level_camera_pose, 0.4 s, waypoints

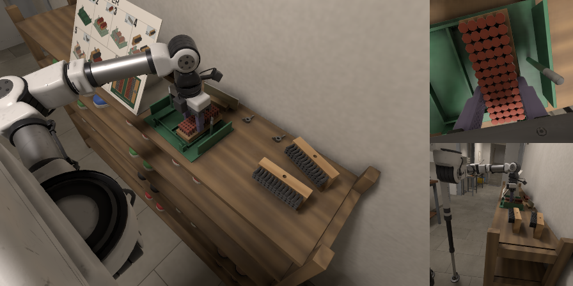R -38 541 497, 8 100 -1, 71 -7 -70, 43. Base. Camera 595, 3 79 62, 100 -4 0
R490635374508600499571493430043 B500500500

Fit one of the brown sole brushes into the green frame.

R490637374503600499571497430033
